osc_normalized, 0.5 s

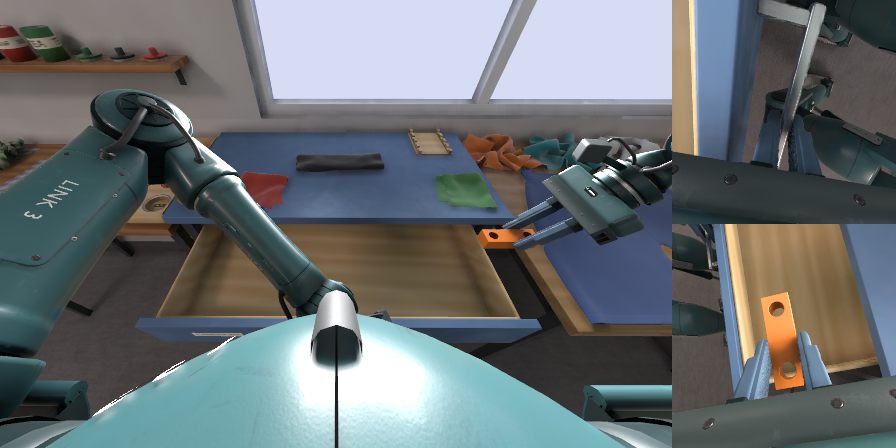R 353 -320 902, 1 57 -82, 100 0 2, 27. L 199 13 722, -5 1 -100, -100 0 5, 10. Base. Head 0 49. Camera 108 0 1212, 66 0 -75, 0 -100 0

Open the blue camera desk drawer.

[0.000, 0.000, 0.000, 0.000, 0.000, 0.000, 0.99, -0.081, 0.000, 0.001, 0.008, 0.024, 0.000, 1.00, 0.000, 0.000, 0.000, 0.000, 0.000]
